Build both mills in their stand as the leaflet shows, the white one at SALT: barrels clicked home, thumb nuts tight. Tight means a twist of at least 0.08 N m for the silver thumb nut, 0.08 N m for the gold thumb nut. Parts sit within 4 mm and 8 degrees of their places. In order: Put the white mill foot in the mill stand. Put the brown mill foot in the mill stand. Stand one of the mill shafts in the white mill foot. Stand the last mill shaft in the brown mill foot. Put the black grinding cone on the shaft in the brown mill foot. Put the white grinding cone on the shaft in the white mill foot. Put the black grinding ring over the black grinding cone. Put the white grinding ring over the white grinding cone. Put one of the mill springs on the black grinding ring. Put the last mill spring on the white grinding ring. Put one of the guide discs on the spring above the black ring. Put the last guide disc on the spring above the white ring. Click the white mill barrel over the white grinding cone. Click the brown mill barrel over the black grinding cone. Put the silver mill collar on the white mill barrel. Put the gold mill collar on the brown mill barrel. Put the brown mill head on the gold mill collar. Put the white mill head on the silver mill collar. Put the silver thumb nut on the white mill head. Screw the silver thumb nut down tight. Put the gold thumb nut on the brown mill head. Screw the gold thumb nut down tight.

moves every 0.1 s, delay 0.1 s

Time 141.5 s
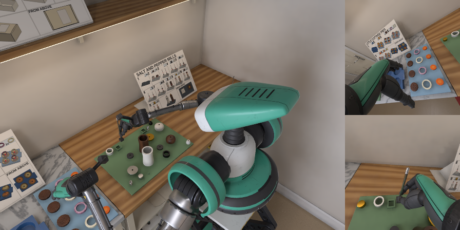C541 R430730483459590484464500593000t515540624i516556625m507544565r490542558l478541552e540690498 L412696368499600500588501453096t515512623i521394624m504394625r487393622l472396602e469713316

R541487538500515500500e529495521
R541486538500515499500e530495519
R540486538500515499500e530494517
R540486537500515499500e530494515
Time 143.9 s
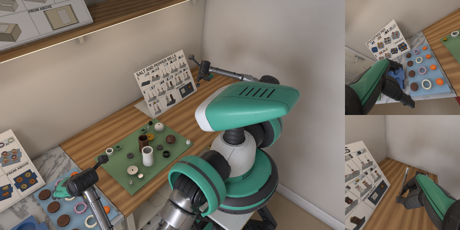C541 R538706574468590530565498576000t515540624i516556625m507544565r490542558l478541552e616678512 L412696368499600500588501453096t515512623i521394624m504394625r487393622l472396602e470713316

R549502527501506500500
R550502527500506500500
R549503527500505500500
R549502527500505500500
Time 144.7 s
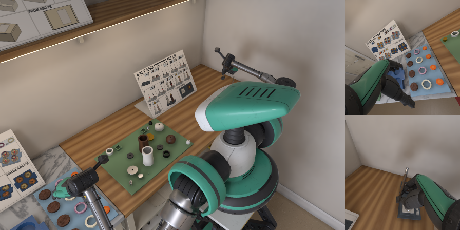C541 R580709598474590536577497564000t515540624i516556625m507544565r490542558l478541552e632675503 L412696368499600500588501453096t515512623i521394624m504394625r487393622l472396602e470713316

R549504527501505500500
R547511525501505500500
R543522523501505499500
R532535517501504499500
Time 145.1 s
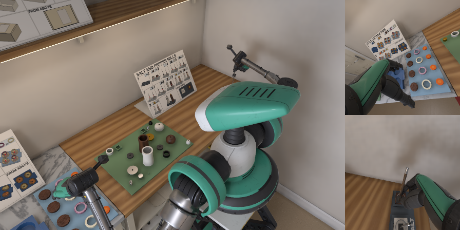C541 R600711609476590537581498558000t515540624i516556625m507544565r490542558l478541552e633675502 L412696368499600500588501453096t515512623i521394624m504394625r487393622l472396602e470713316

R520544511
R509540505500501500500
R503529501
R500515499
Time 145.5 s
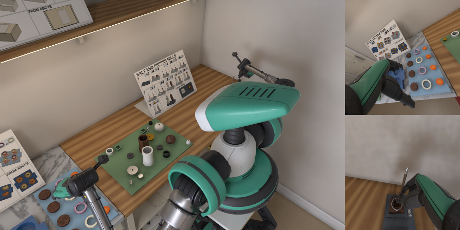C541 R610727615478590538583497555000t515540624i516556625m507544565r490542558l478541552e631677503 L412696369499600500588501453096t515512623i521394624m504394625r487393622l472396602e470713316

hold
R499500500
hold
hold
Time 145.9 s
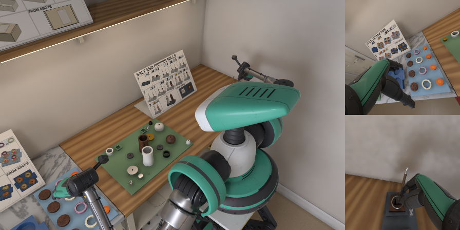C541 R611731615478590539584497555000t515540624i516556625m507544565r490542558l478541552e631678503 L412696368499600500588501453096t515512623i521394624m504394625r487393622l472396602e470713316

hold
R502502500500500505500
R504504500499500511500
R506505501499501513500
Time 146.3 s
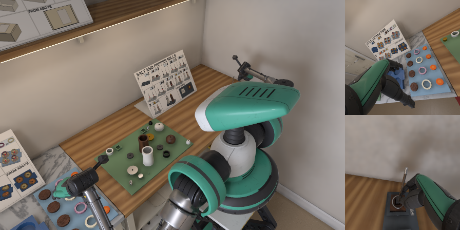C541 R610732615476589538584499555000t515540624i516556625m507544565r490542558l478541552e631678503 L412696368499600500588501453096t515512623i521394624m504394625r487393622l472396602e470713316

R506505501499501513500
R505506501499500513500
R504505501499501512500
R503505500499501508500
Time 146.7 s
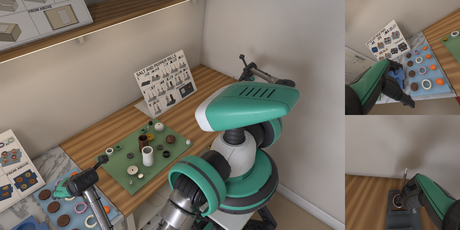C541 R612734615458583537582518554000t515540624i516556625m507544565r490542558l478541552e633677502 L412696368499600500588501453096t515512623i521394624m504394625r487393622l472396602e470713316

R502505500
R503504500
R504502500500500499500
R502502500501500496500
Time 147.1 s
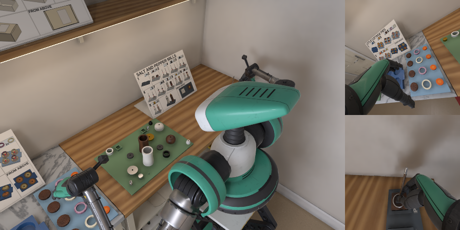C541 R613736615454581537582522553000t515540624i516556625m507544565r490542558l478541552e633677502 L412696368499600500588501453096t515512623i521394624m504394625r487393622l472396602e470713316

R497503499501500492500
R492504499502500488500
R489504499502500485500
R489505499502500485500
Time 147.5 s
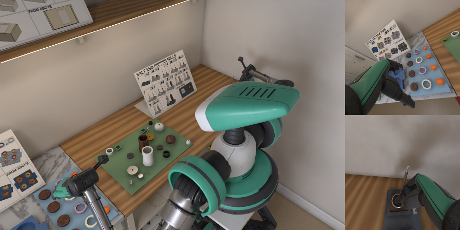C541 R612738615465585539584510553000t515540624i516556625m507544565r490542558l478541552e632678502 L412696368499600500588501453096t515512623i521394624m504394625r487393622l472396602e470713316

R492504499502500488500
R496503499502500493500
hold
hold
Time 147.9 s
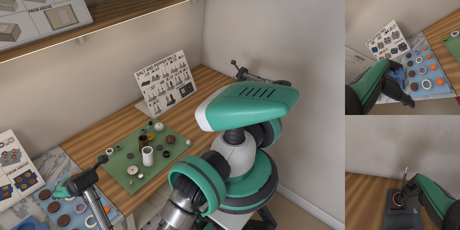C541 R610739615478589541584496553000t515540624i516556625m507544565r490542558l478541552e630679504 L412696368499600500588501453096t515512623i521394624m504394625r487393622l472396602e470713316

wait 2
Rt501502499i501497499
Rt500499500i500499500
Ri500501500
Rt500499500i500502500
Rt500498500i500503500
Rt500497500i499503500
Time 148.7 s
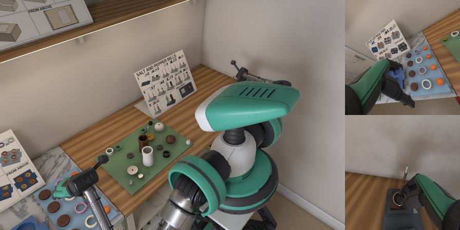C541 R610739615478589541584497554000t515538624i516558625m507544565r490542558l478541552e630680504 L412696368499600500588501453096t515512623i521394624m504394625r487393622l472396602e470713316

Rt500490500i499509500m500499503r500500502l500499502
Rt500485500i499514500m500498504l500499504
Rt500487500m500497505r500499506l500499503
Rm500500506
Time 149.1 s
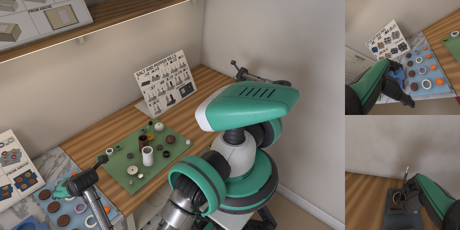C541 R610739615478589541584497554015t515526624i515569625m507543568r490542560l478540555e630680504 L412696368499600500588501453096t515512623i521394624m504394625r487393622l472396602e470713316

Rt500496500m499501505r500499505l501500502
Rr500500502
R500493500m500501502r500500502
R500481500l500500502
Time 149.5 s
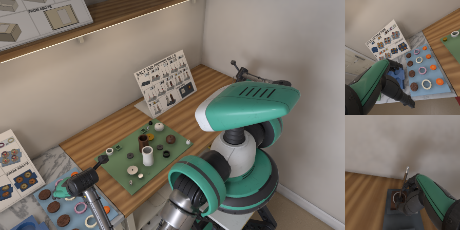C541 R610739615478589541584497554023t515520624i515573625m506543573r490541565l479540557e630680504 L412696368499600500588501453096t515512623i521394624m504394625r487393622l472396602e470713316

R500466500
R499453500
R500446500499500500500
R500443500l500499501
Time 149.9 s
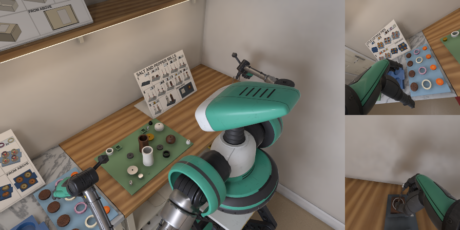C541 R610724615478589541584496553023t515520624i515573625m506544574r490541566l478540559e632677503 L412696368499600500588501453096t515512623i521394624m504394625r487393622l472396602e470713316

R497443499
R491444497500498500500
R480451493500496500500
R468461488500494500500l501500500
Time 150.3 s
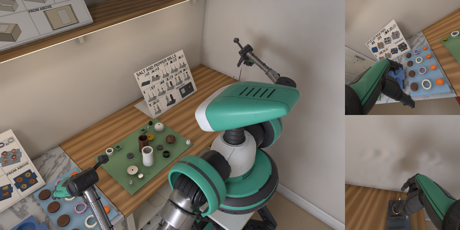C541 R607700614477589540583497555023t515520624i515573625m506544574r490541566l478539560e631675503 L412696368499600500588501453096t515512623i521394624m504394625r487393622l472396602e470713316

R457478484500493500500
R450495481500492500500
R448508480499491500500
R449513480499491501500
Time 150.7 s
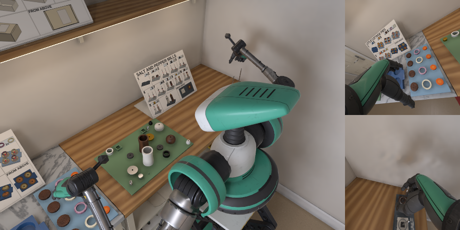C541 R589693606473589537577496563023t515520624i515573625m506544574r490541566l479539560e629675504 L412696368499600500588501453096t515512623i521394624m504394625r487393622l472396602e470713316

R449516480499491501500
R449517479499491500500
R449517478499491500500
R450517478499491500500e491503506
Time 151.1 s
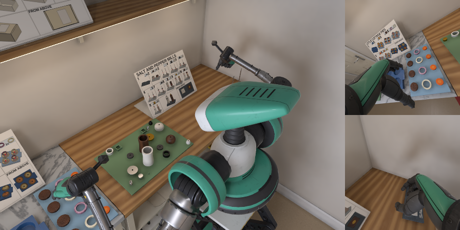C541 R567699597469589533568497573023t515520624i515573625m506544574r490541566l479539560e627677506 L412696368499600500588501453096t515512623i521394624m504394625r487393622l472396602e470713316

R451517477500491501500
R451516476500491501500
R452518474499491500500
R453517474499490500500
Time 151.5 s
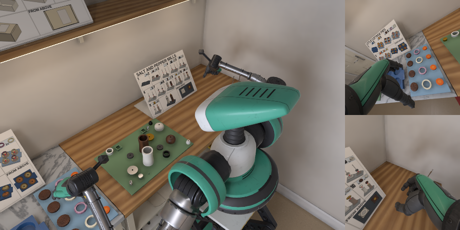C541 R546707587464589528559498581023t515520624i515573625m506544574r490541566l479539560e622678509 L412696368499600500588501453096t515512623i521394624m504394625r487393622l472396602e469713316

R453518473499490500500
R454518472499491500500
R454518470499491500500
R455518469500491500500e478507507
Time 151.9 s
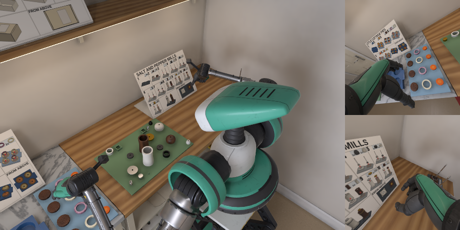C541 R526714575461590522547499588023t515520624i515573625m506544574r490541566l479539560e614682512 L412696368499600500588501453096t515512623i521394624m504394625r487393622l472396602e470713316

R456518468500491500500
R457518468500491501500
R458519467499491500500
R458519466499491500500
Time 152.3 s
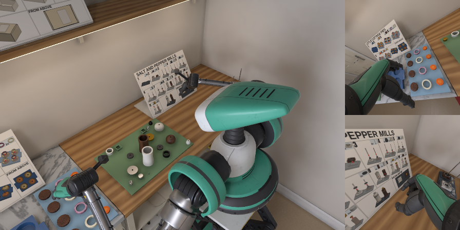C541 R508722562459589517535499594023t515520624i515573625m506544574r490541566l479539560e604686515 L412696368499600500588501453096t515512623i521394624m504394625r487393622l472396602e469713316

R459519465499491500500e472510502
R460519464500491500500e472510501
R460518464500492500500e470511499
R460519464500492500500e468512498
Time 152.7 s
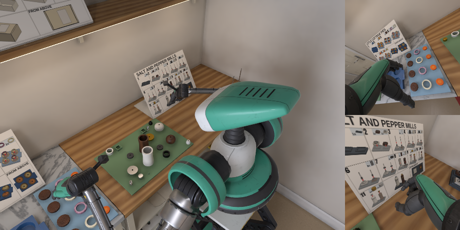C541 R493729548458590511524499597023t515520624i515573625m506544574r490541566l479539560e592691516 L412696368499600500588501453096t515512623i521394624m504394625r487393622l472396602e470713316

R460519464499491501500
R460520464499491500500
R465516469500492500500
R474512476500494500500
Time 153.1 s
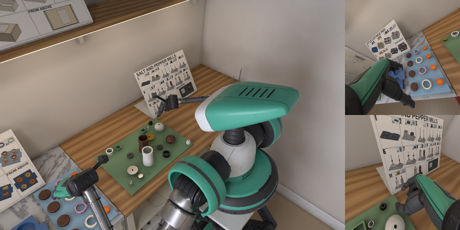C541 R474738531457590505511500599023t515520624i515573625m506544574r490541566l479539560e579697514 L412696368499600500588501453096t515512623i521394624m504394625r487393622l472396602e469713316

R485507486
R494503494
R499500499500499501500
hold
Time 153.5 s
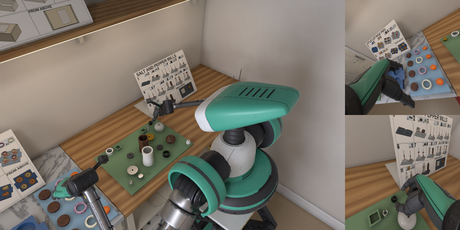C541 R468741526457590503507500600023t515520624i515573625m506544574r490541566l479539560e572699512 L412696368499600500588501453096t515512623i521394624m504394625r487393622l472396602e469713316

R501499500500500500500
hold
hold
R500500500
hold
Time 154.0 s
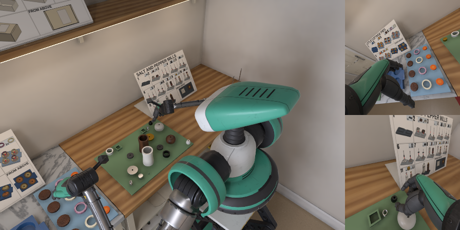C541 R468741526456590503506500600023t515520624i515573625m506544574r490541566l479539560e572699512 L412696368499600500588501453096t515512623i521394624m504394625r487393622l472396602e469713316

R497504500e497498500
R492511501
R490515501
R491516501
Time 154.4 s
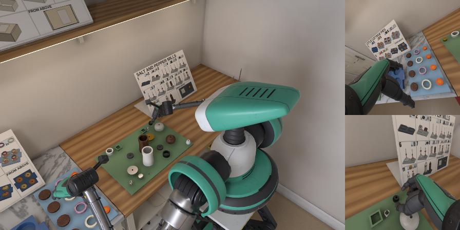C541 R466744526456590503506500600023t515520624i515573625m506544574r490541566l479539560e571699512 L412696368499600500588501453096t515512623i521394624m504394625r487393622l472396602e469713316

R493514501
R497512501
R500508500
hold
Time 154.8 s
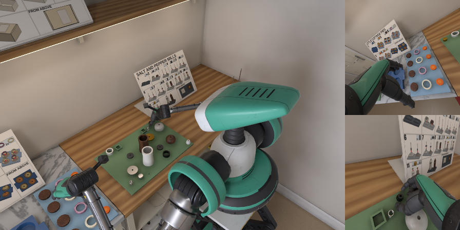C541 R463750526456590503506500600023t515520624i515573625m506544574r490541566l479539560e568702510 L412696368499600500588501453096t515512623i521394624m504394625r487393622l472396602e469713316

hold
hold
R500500500
hold
hold
Rt500504500i500496500
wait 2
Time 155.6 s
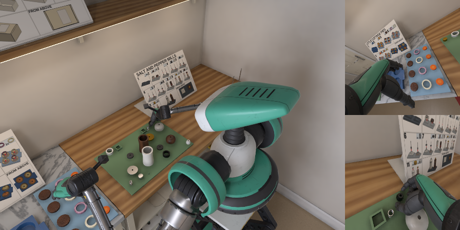C541 R464750526456590503506500600020t515522624i515571625m506544574r490541566l479539560e568702510 L412696368499600500588501453096t515512623i521394624m504394625r487393622l472396602e469713316

Rt500503500i500496500
hold
Rt500503500i500496500
Rt500503500i500496500
Ri500496500
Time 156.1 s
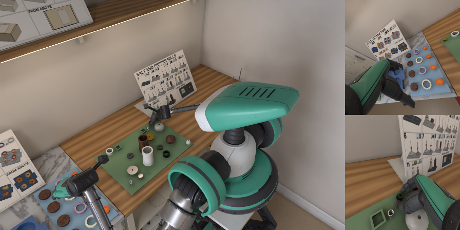C541 R464750526456590503506500600014t515526624i515567625m507544574r490541566l479539560e568702510 L412696368499600500588501453096t515512623i521394624m504394625r487393622l472396602e469713316

Rt500503500i500496500
Rt499500500i500499500
Rt500505499i501494498m500500499r500500499l500500499
Rt501511497i502489496m500500497r500500497l500500497
Rt501515496i502486496l501500497
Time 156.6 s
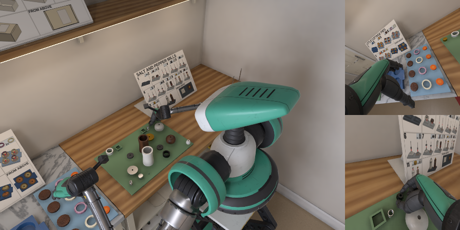C541 R464750526456590503506500600011t515528624i516563625m507544574r490541566l479539559e568702510 L412696368499600500588501453096t515512623i521394624m504394625r487393622l472396602e469713316

Ri501488496m500500497r500500497
Rt501514496m500500497r500500497l501501497
Rt501514496i501488496m500500497
R500499500i502488496m500500497r500500497l500500498
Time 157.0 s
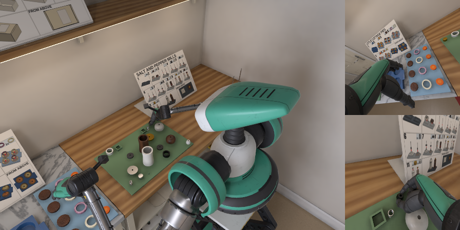C541 R464750526456590503506500600008t515530624i516561624m507544570r490540562l479539555e568702510 L412696368499600500588501453096t515512623i521394624m504394625r487393622l472396602e469713316

R500496500m500500497r500500497l500500498
R500491500
R500487500t501513496i502488496m500500497r500501497l500501498
R500482500
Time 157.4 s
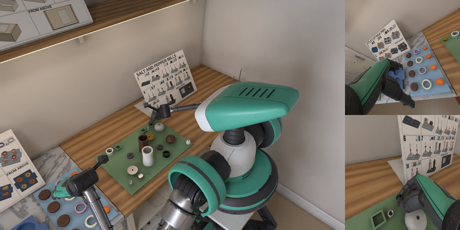C541 R464748526456590503506500600001t515534623i516557623m507544566r490540559l479540553e568702510 L412696368499600500588501453096t515512623i521394624m504394625r487393622l472396602e469713316

R500479500t500504499i500496499m500500497l500501499e500490503
R499481500t500503500i500497500m500501498r499501499l500501499e499490503
Rt499492504i498509504m499500510r500499509l500498508
R500498500t499497503i499505503r500499509
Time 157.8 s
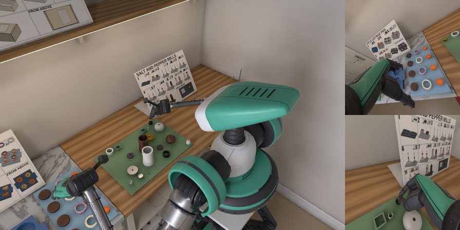C541 R463740526456590503506500600000t516540622i517552622m507544563r490541557l479541552e568698511 L412696368499600500588501453096t515512623i521394624m504394625r487393622l472396602e470713316

Rt499500502i499502502
Rt500505500i500497500
Rt500505500i500496500m500500501
Rt500505500i500496500
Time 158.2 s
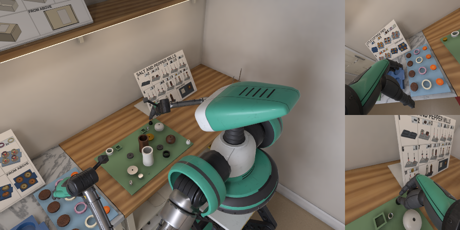C541 R463740527456590503506500600000t515538624i516556625m506544574r490540566l479538560e568698511 L412696368499600500588501453096t515512623i521394624m504394625r487393622l472396602e469713316

Ri500496500
Rt501504499i501496499
Rt501511496i502489496m500500497r500500498l501501498
Rt502516493i503484493r500500497l501500497
Rt502516494m500500497l501500497
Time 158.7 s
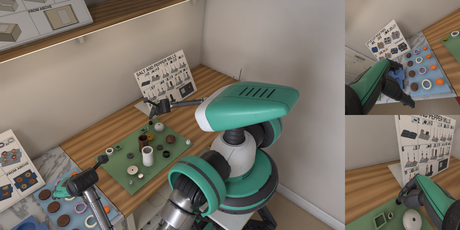C541 R463740527456590503506500600000t515542624i517553625m506544574r490540565l479539559e568698511 L412696368499600500588501453096t515512623i521394624m504394625r487393622l472396602e469713316

Ri503484493m500500497r500500497l501500497
Ri503485494m500500497r500500497
Rt502515494m500500497r500500497l500500498
Rm500500497r500500497l500500498
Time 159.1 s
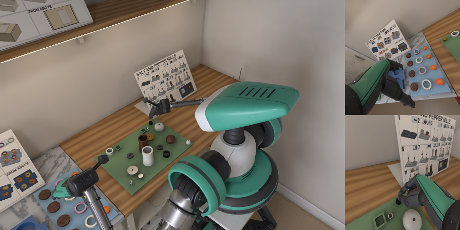C541 R463740526456590503506500600000t516543624i521552625m506544569r490540561l480539555e568698511 L412696368499600500588501453096t515512623i521394624m504394625r487393622l472396602e469713316

Rt501511495i497487494r500500499
Rt501497499i495499498m500500502r500500502l500500501
Rt501481501i494515500m500500506l500501504
Rt501477501i496521501m500500506r499501505
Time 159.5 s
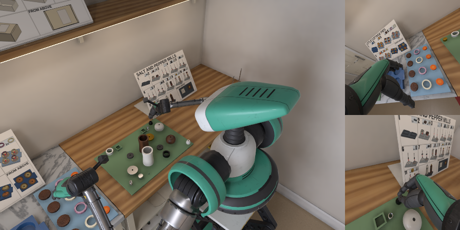C541 R463740526456590503506500600000t514541623i520551625m506544568r491540561l479539554e568698511 L412696368499600500588501453096t515512623i521394624m504394625r487393622l472396602e469713316

Ri496520501m500500505l500500503
Rt500491500i498511500m500500502l500499502
Ri498504500r500500502l500500502
Rl500500501
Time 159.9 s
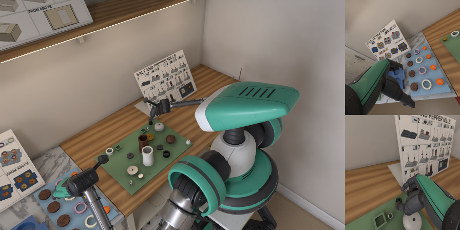C541 R463740526456590503506500600022t515521624i516573625m506544574r490541565l479539559e568698511 L412696368499600500588501453096t515512623i521394624m504394625r487393622l472396602e469713316

hold
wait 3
R500508499
R500516498
R501519498
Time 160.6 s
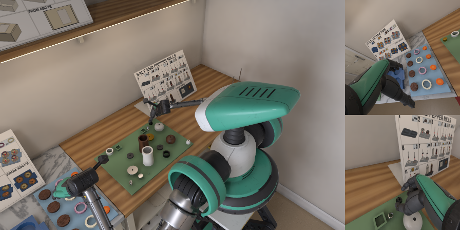C541 R464743526456590503506500600023t515520624i515574626m506544574r490541566l478539559e568699511 L412696368499600500588501453096t515512623i521394624m504394625r487393622l472396602e469713316

R500516499
R500514499
R500510499
R501505500
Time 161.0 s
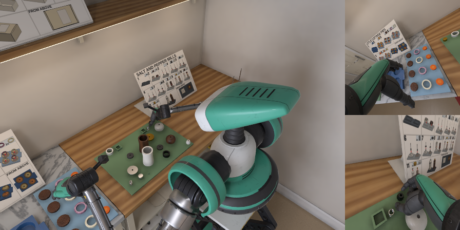C541 R463749526456590503506500600023t515520624i515574626m506544574r490541566l478539559e568702510 L412696368499600500588501453096t515512623i521394624m504394625r487393622l472396602e469713316

R501502500
hold
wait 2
R501500502
R501500503
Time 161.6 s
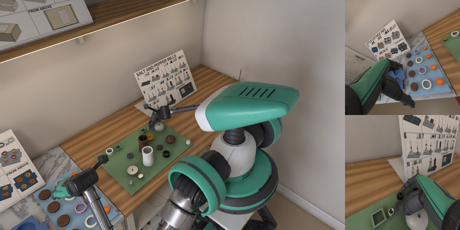C541 R464750526456590503506500600023t515520624i515574626m506544574r490541566l478539559e568703510 L412696368499600500588501453096t515512623i521394624m504394625r487393622l472396602e469713316

R501500503
hold
hold
hold
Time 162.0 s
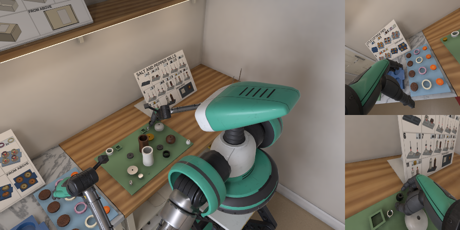C541 R464750527456590503506500600023t515520624i515574626m506544574r490541566l478539559e568702510 L412696368499600500588501453096t515512623i521394624m504394625r487393622l472396602e469713316

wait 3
Rt500505500i500493499
hold
Ri500494500
Rt500504500i500496500
Ri500496500
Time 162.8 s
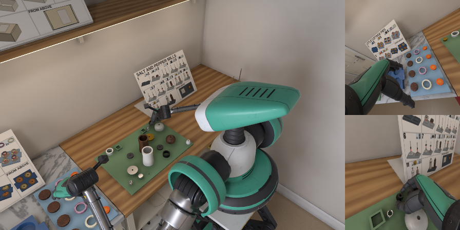C541 R464750527456590503506500600015t515525624i515567625m506544574r490541566l478539559e568703510 L412696368499600500588501453096t515512623i521394624m504394625r487393622l472396602e469713316

Rt500503500i500495500
Rt500504500i500495500
Rt500504500i501495500
Rt500503499i501496499
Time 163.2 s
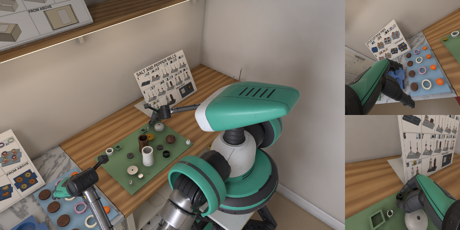C541 R464750527456590503506500600010t515528624i515563626m506544574r490541566l478539559e568702510 L412696368499600500588501453096t515512623i521394624m504394625r487393622l472396602e469713316

Rt501511497i502488496m500500498r500500498l501500498
Rt502518494i503481493m500500497r500500497
Rt502521493i503480492m500500497l501500497
Rt502521493i503480492m500500497r500500497
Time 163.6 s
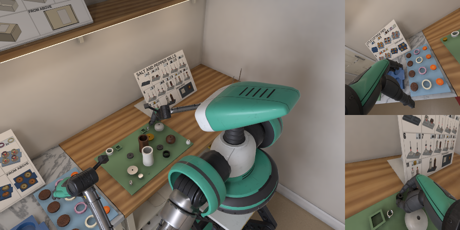C541 R464750527456590503506500600008t515529624i516561625m506544572r490541564l479539558e568702510 L412696368499600500588501453096t515512623i521394624m504394625r487393622l472396602e469713316

Rm500500497r500500497l501500498
R500498500m500500497l501501498
R500495500m500500497r500500497l500500498
R500491500
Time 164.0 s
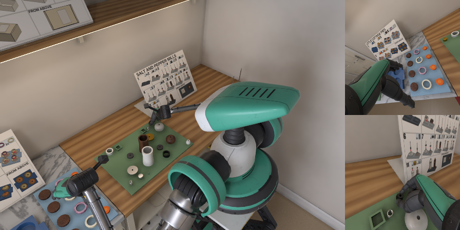C541 R464750527456590503506500600006t515530624i516560625m506544568r490541561l479540555e568702510 L412696368499600500588501453096t515512623i521394624m504394625r487393622l472396602e470713316

R501488500i503483493m500500497r500501497l500500498
R500484500e500491503
R499479500t501512496m500500497r500501498l500501498
R500481500t500510496i501490496m500501498r500501498
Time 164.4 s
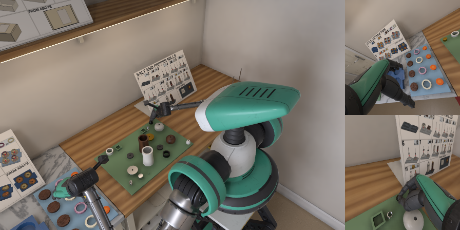C541 R464744527456590503506500600000t516540621i518550622m506544565r490541558l479540553e568700511 L412696368499600500588501453096t515512623i521394624m504394625r487393622l472396602e470713316

Rt499493503i498509504m500500510r500499509l500499507
R500497500t499497503i499506504
Rt499499503i499503503
Rt500503501i500497501m500500502
